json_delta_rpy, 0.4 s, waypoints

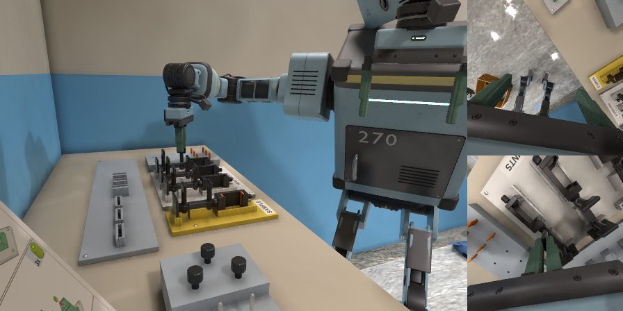R 296 -568 85, 0 0 -100, 94 33 0, 6. L 432 -4 250, 0 0 -100, 0 -100 0, 110. Base. Camera 969 -13 300, -84 -47 -27, -49 87 2

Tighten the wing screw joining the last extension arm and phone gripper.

{"right": {"position": {"x": -0.2, "y": 0.2, "z": 0.0}, "rotation": {"roll": 0.0, "pitch": 0.0, "yaw": -11.0}, "grip": 0.00}, "left": {"position": {"x": 0.1, "y": 0.0, "z": 0.0}}}
